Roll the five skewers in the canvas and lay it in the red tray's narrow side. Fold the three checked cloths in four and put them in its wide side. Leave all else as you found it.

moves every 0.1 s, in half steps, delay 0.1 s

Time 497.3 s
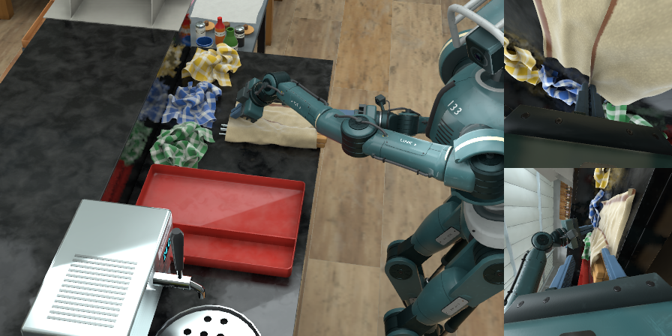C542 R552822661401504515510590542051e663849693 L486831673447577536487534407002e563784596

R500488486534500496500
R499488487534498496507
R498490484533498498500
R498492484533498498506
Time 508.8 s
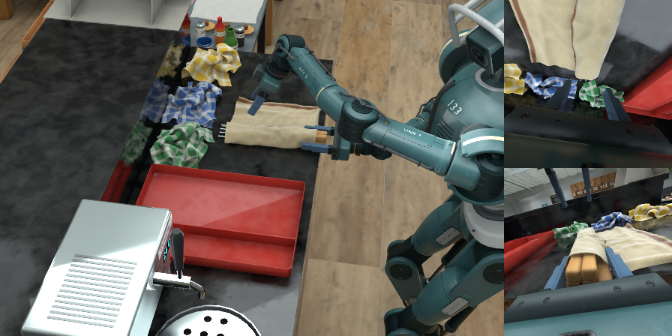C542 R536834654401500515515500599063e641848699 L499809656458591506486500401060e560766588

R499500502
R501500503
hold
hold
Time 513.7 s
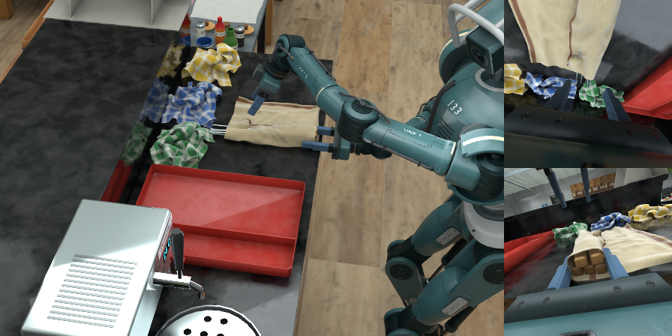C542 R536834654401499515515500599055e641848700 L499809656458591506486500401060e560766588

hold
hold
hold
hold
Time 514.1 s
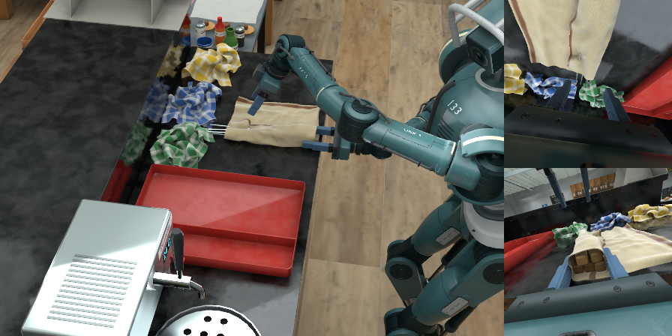C542 R536834654401499515515500599055e641848700 L499809656458591506486500401060e560766588

hold
hold
hold
hold
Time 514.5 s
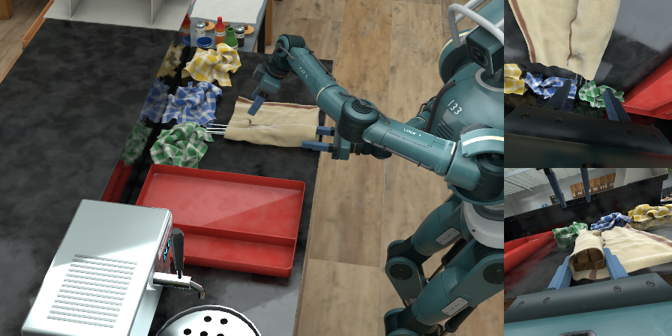C542 R536834654401499515515500599055e641848700 L499809656458591506486500401060e560766588

hold
hold
hold
hold
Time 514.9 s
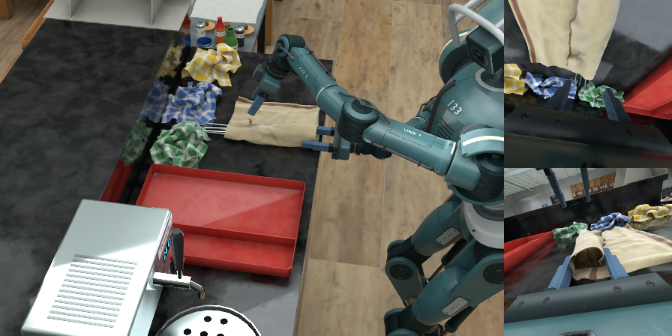C542 R536833654401499515515500599054e641848700 L499809656458591506486500401060e560766588

hold
hold
hold
hold
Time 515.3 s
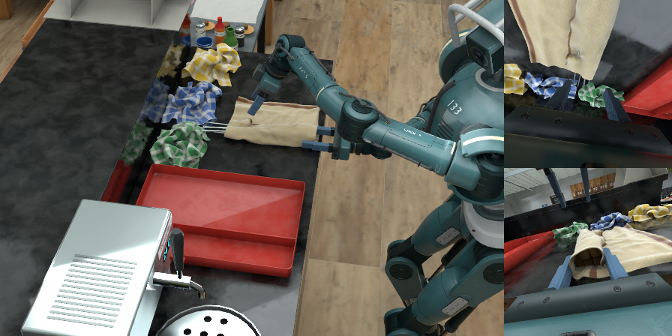C542 R536834654401499515515500599054e641848700 L499809656458591506486500401060e560766588

hold
hold
hold
hold
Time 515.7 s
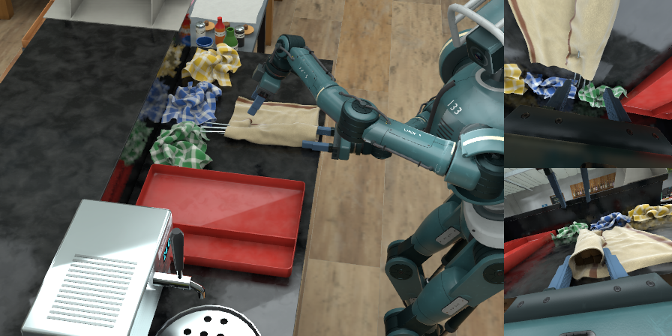C542 R536834654401499515515500599054e641848700 L499809656458591506486500401060e560766588

hold
hold
hold
hold
hold
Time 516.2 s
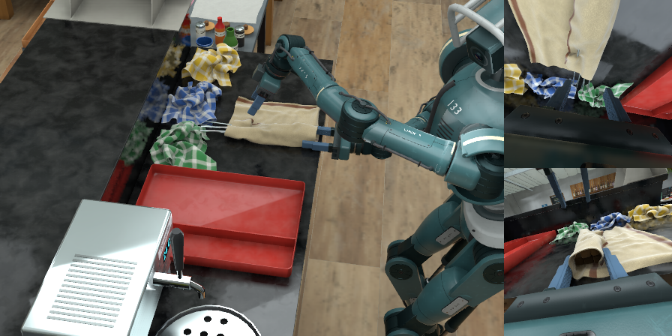C542 R536834654401499515515500599054e641848700 L499809656458591506486500401060e560766588

hold
hold
hold
hold
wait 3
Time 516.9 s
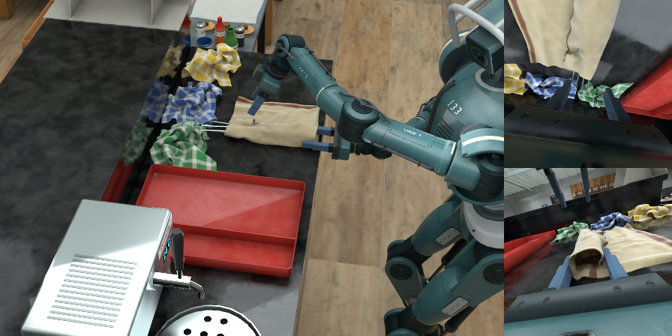C542 R536834654401499515515500599054e641848700 L499809656458591506486500401060e560766588

hold
hold
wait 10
R500500500500498500516
hold
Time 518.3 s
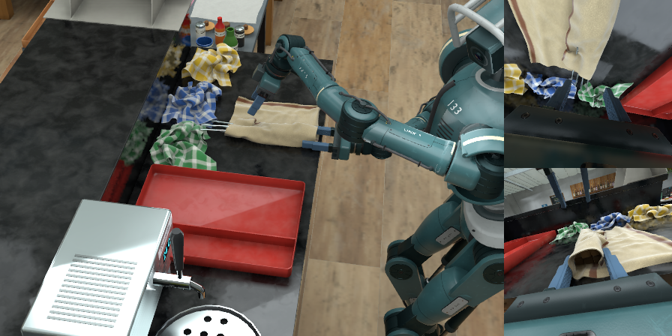C542 R536834654401499515515500599054e641848700 L499809656458591506486500401060e560766588

hold
hold
hold
hold
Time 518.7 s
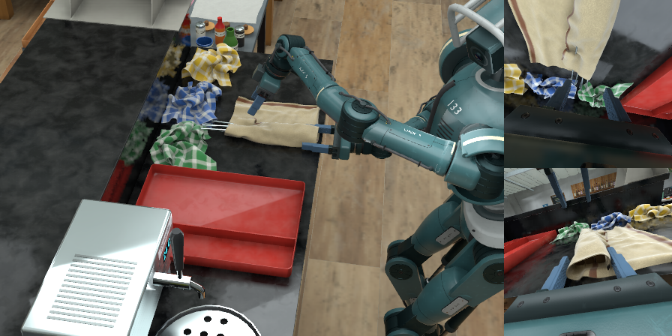C542 R536834654401499514514500599070e641847700 L499809656458591506486500401060e560766588

hold
hold
hold
R500498500 L501498498500500500497
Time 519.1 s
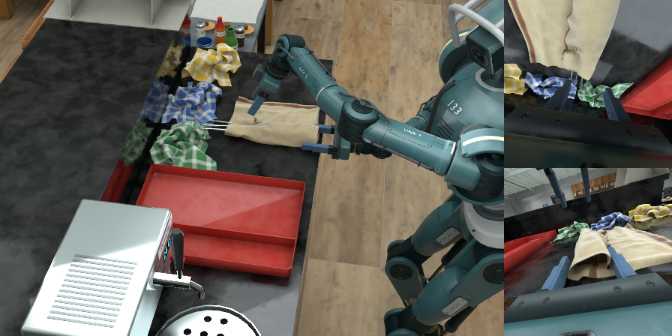C542 R536834654401499514514500599070e641847700 L499809656458591506486500401060e560766588

R506488499 L505498489499500497500
R511476498 L509496477498500492500
R516466498 L512494465498500492500e486488464
R517458500 L516494458498500492496
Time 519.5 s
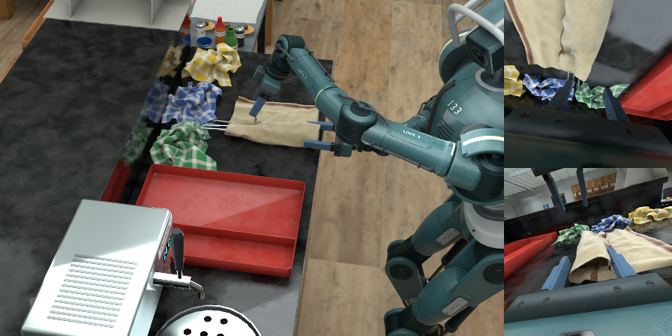C542 R537830654401500514514500599070e641847700 L501808653462592506486500401057e559765586

R516456498 L518492452500500490500
R512460501499502497496 L519492447500500490497
R503466507498502492500 L520490441497500491500
R494470513497500486494 L522490440497500491500
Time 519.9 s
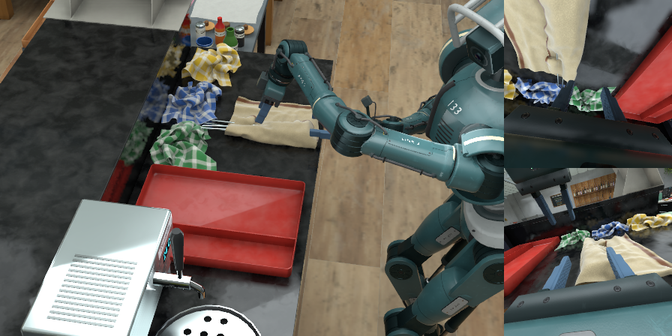C542 R540821654401501515515500599066e640847700 L505806642467594505485500401050e555763574

R485470522498500482500 L522490440498500492500
R481472528496500481494 L523490441500500490495e494492441
R476472535496500481500 L524492444498500489500e498488450
R471474539498500482496 L525492449497498491500
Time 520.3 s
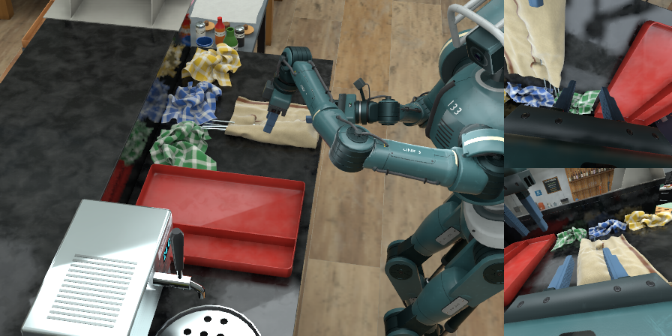C542 R537815660402515514514500599055e632846701 L510804629474596504485500401045e553762560

R469476539498500482500 L525492456497498491500
R465478541496500481495 L526494462498500492495
R463482537496500481500 L525496471498500492500
R462486535496502481495 L525498481498500492500
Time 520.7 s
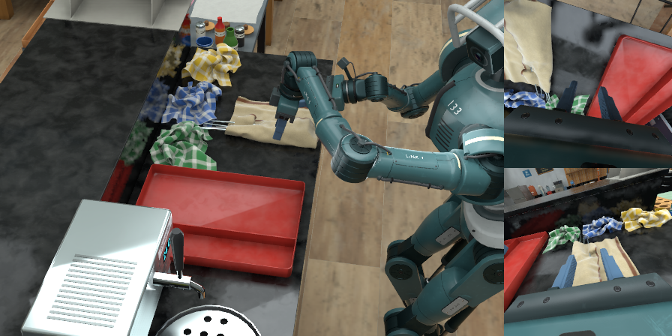C542 R529809668405529513514500599046e621840705 L516802620479598503486500401040e554761550

R462492527498502482500 L524502490498500492500
R462496517497500483497 L523504494498500492500
R462502510495500482500 L525506495
R459506506497500483500 L525508495499500494500
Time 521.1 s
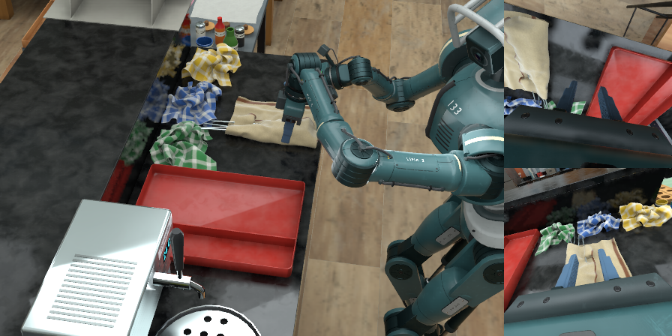C542 R521808673411543513514500599038e611835706 L521802618485599502486500401040e554762547

R456510504497500483500 L525510495499500494500
R452512503497500483495e460482480 L525510495499500494500
R448514501497500483500e460482477 L527512496499500494500
R447516500498500484500e460478480 L524512497499500494497
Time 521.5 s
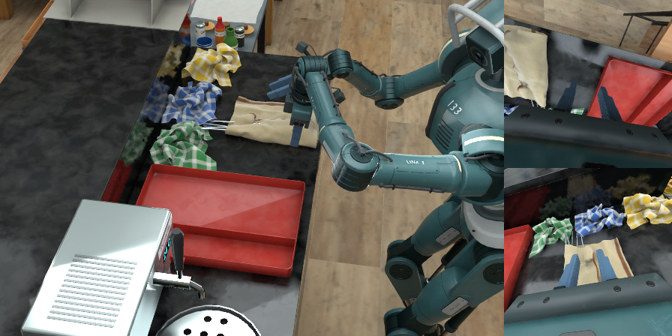C542 R510810674417554512514500599033e601830703 L527805617489599502486500401040e554763545

R447518500497500483500e460474480 L524514497499500494500
R447518500497500483495e461472479 L524514497499500494500
R447518500498500484500e462472477 L524514497499500494500
R448518498497500483500 L522514496499500494500
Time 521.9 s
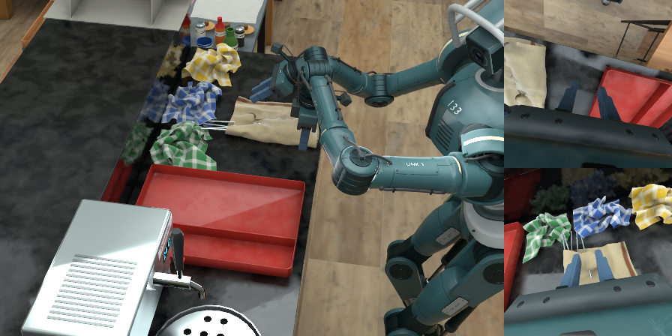C542 R498814674425565511514500599028e593825698 L532808616493600501485500401037e554764544

R451516498497500483500 L519514496499500494500
R455516498498500484495 L518512495499500494500
R461516497497500486500 L517512497499500494500
R465514498496500485500 L516510498501500496500
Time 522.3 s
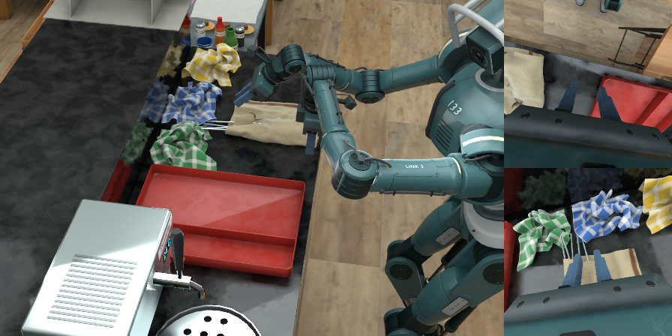C542 R488818673434574510515500599023e584817693 L537810615497600500486500401037e554766543

R471512500497500483500 L516508498501500496500
R478508500498500484500 L511506498499500494500
R488504499498500492500 L506504499
R496502499499500497497
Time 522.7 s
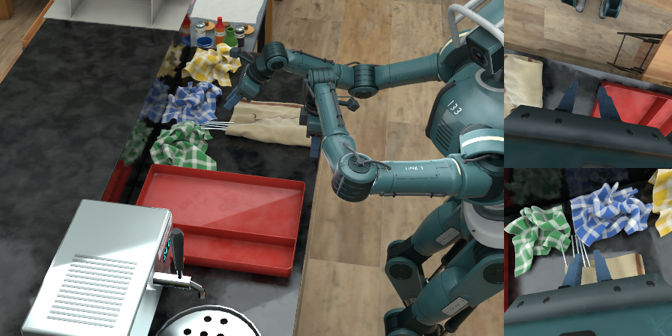C542 R482821673443582509514500599023e578809688 L539812615500600500486500401037e554768542

hold
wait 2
R502500501
hold
hold
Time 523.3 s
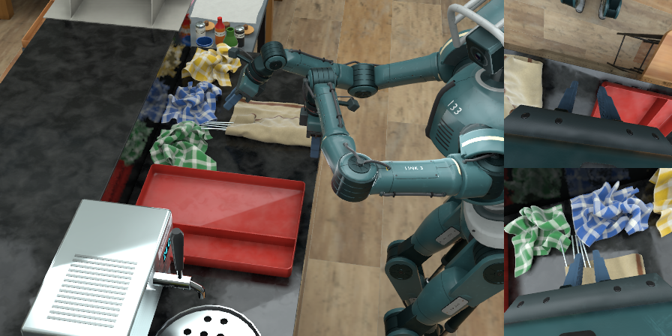C542 R482821673443582508514500599020e578808688 L540812615500600500486500401037e554768542

hold
R501500498 B501499500
R505500496 B502499500
R509500494 B505498500
R513500492 B507496500
R515502488 B509495500
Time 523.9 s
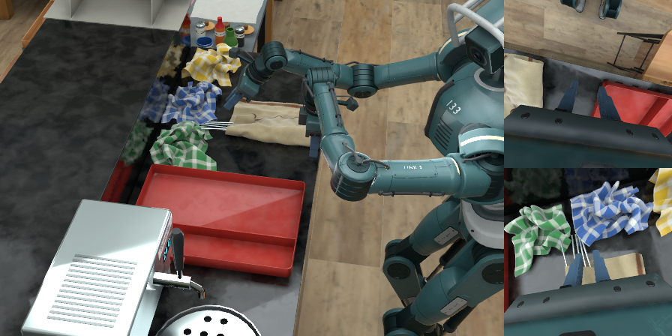C542 R482821672443582508514500599020e577809689 L539812616500600500486500401037e553768543

R519502486 B511494500
R521500483 B512493501
R522500481 B512493501
R524502482 B513493500
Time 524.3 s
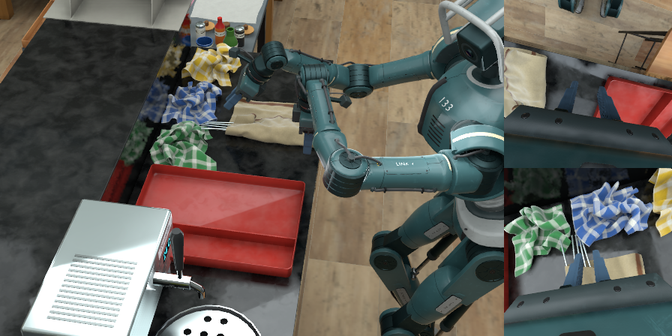C542 R482821672443582508514500599020e575812692 L534812619500600500486500401037e549768546

R523500484 B513493500
R520502485 B512494500
R520502485 B510494500
R517498485 B509495501
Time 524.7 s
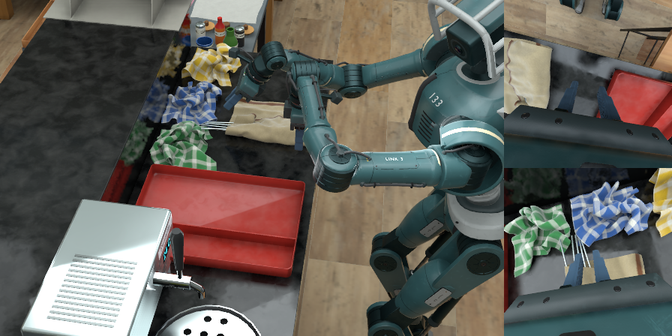C542 R482821673443582508514500599020e571815696 L529812623500600500486500401037e544768550

R514498490 B508496501
R510502492 B506497500
hold
hold
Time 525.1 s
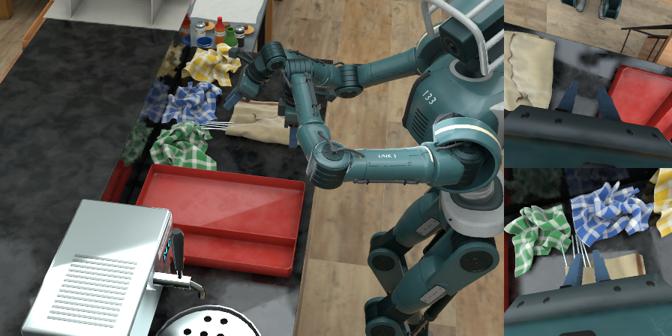C542 R482821673443582508514500599020e569816698 L526812625500600500486500401037e541768552

R501498498
hold
hold
hold
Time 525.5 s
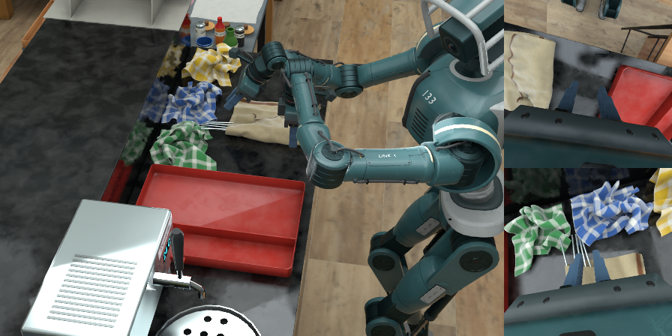C542 R482821672443582508514500599020e569816698 L526812625500600500486500401037e541768552

hold
Re499486523
Re496466545
Re496456553
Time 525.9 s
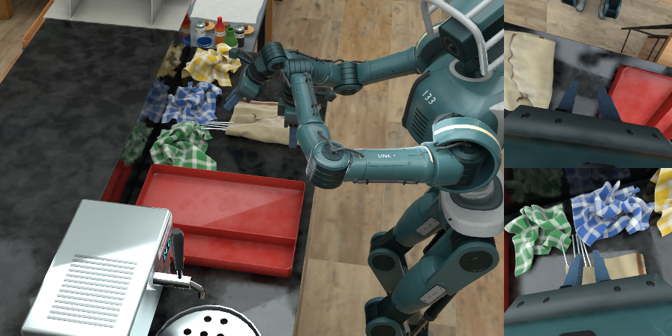C542 R482821672443582509514500599020e569815700 L526812625500600500486500401037e540768552

Re498454549
R500500500e498452545
Re498446542
Re499444538
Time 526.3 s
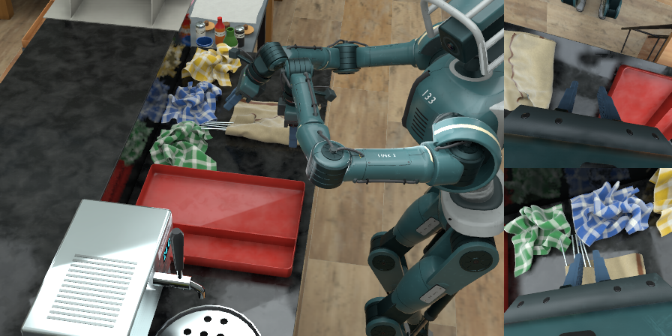C542 R482821672443582509514499599020e568805711 L526812625500600500486500401037e540768552

Re497440532
Re500438529
Re500442522
R501498498e500442517
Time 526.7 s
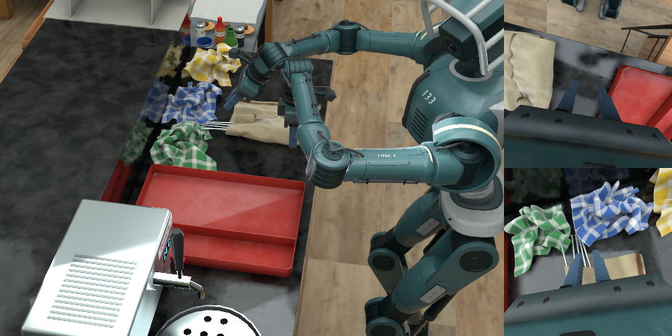C542 R482821673443582509515499599020e567792718 L526812625500600500486500401037e540768552

R501500498e499440512
Re502436508 Le500500500
Re499436504 Le500504500
Re499434497
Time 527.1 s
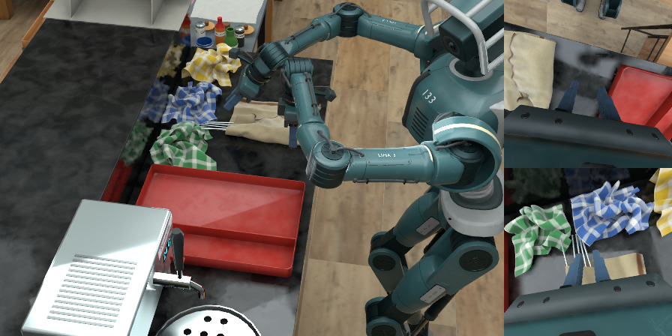C542 R482821672443582509514499599020e567779721 L526812625500600500486500401037e540768552

Re500436493
Re503452495
hold
hold
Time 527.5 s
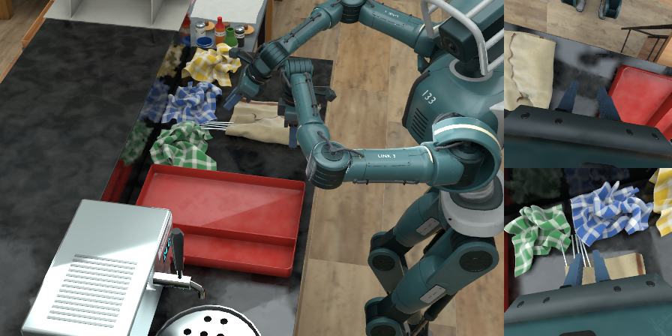C542 R482821673443582509514499599020e567766720 L526812625500600500486500401037e540768552

hold
R500500500498500499503
R502500501499500494500
R505500503500500490500
R508500506499500487500
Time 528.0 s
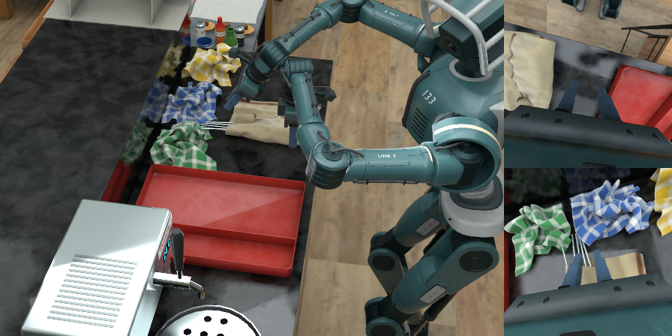C542 R482821673445583508514500599023e567765720 L526812625500600500486500401037e540768552

R510500507497500486503
R510500510496500488500
R512500508496500488500
R510500510499500487500
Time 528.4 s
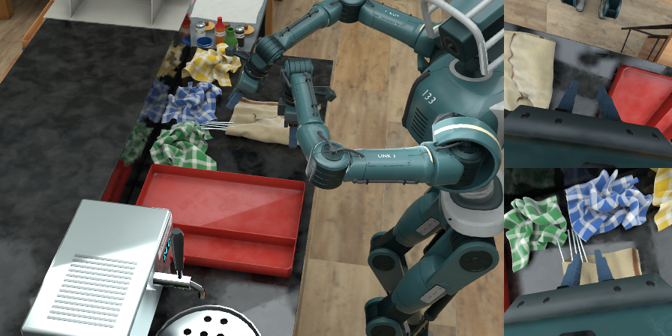C542 R484821674453588507514500599026e567765720 L526812625500600500486500401037e540768552

R512500508499500487503e499492497
R512500508497500486500
R509500508496500488500
R508500506498500489500
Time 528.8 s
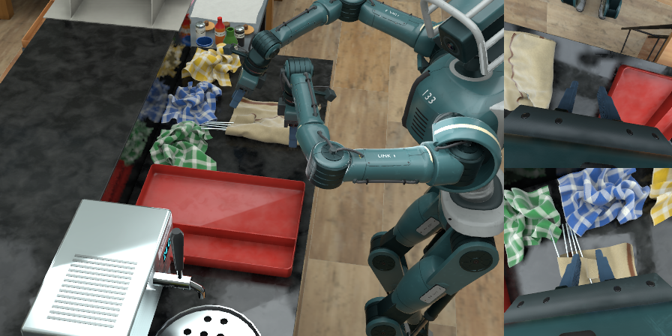C542 R487821676462592506514500599029e567764719 L526812625500600500486500401037e540768552

R507500504499500487500
R503500502
R501500503499500497503
hold
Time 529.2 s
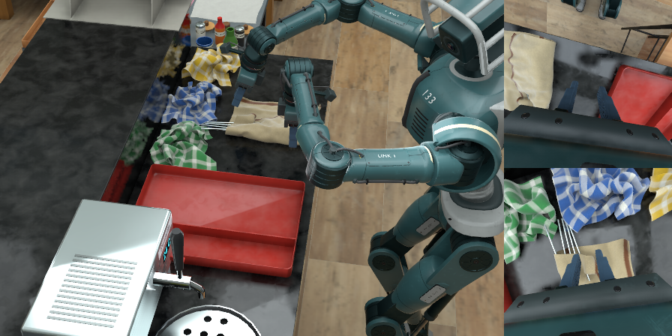C542 R488821677469595504514500599029e567765718 L526812625500600500486500401037e540768552

R500500500
hold
hold
L505502511500500500497
L510506524
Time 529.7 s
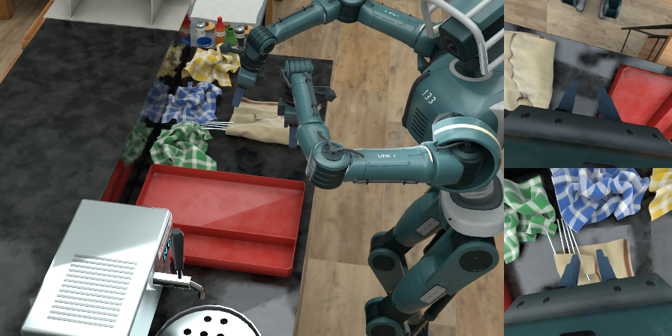C542 R488821677470595504514500599032e567765718 L526812625500600500486500401037e540768552

L517510536
L519510540
L522512546
L524512553
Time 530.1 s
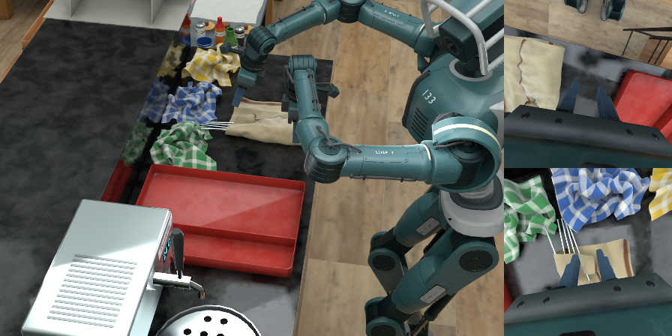C542 R488821677470595504514500599032e567765718 L529814632500600500486500401034e539769559

L527514557
L526514558e502498557
L527514560e505498554
L527514560e506504555
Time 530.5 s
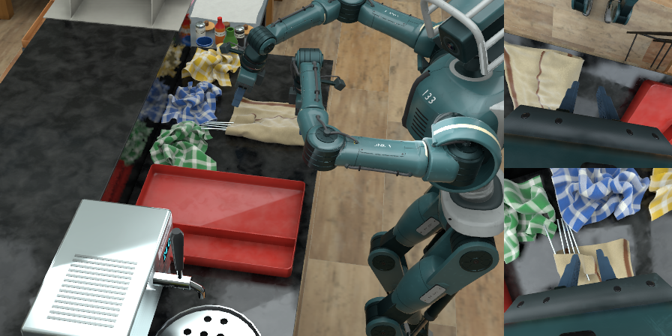C542 R488821677470595504514500599032e567765718 L535817644501600500486500401034e539769570

L527514557e508504559
L526514554
L522512549
L518510544502502501497
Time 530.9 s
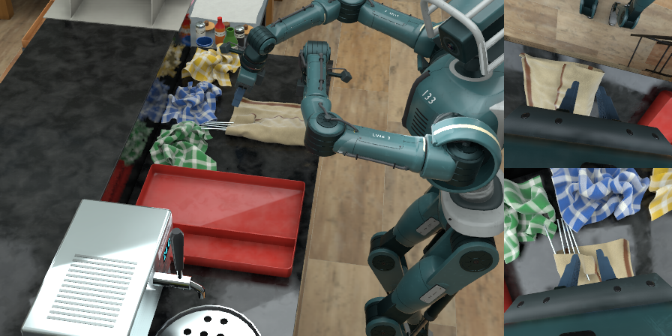C542 R488821677470595504514500599032e567765718 L540820657501600500486500401034e541770583

L517508536
L514506526
L507504514
hold
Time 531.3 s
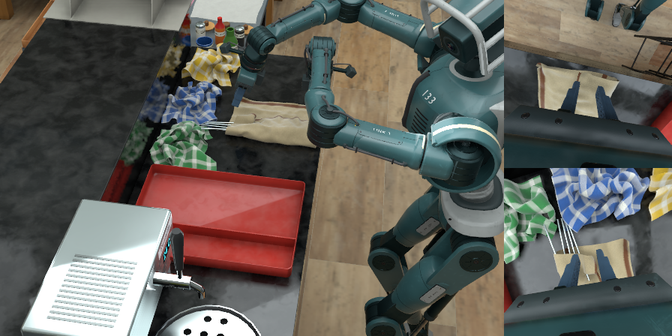C542 R488821677470595504514500599032e567765718 L544822665500600500485500401031e543771590

hold
L500500500
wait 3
L501498498
hold
hold
